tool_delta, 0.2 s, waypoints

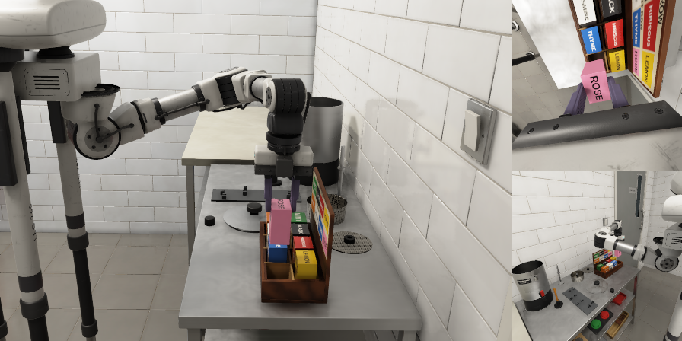R 60 403 922, -1 100 0, 100 1 2, 39. Base. Camera 607, 1 34 94, 100 -2 0

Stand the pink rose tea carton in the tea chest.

R500500529500499500498
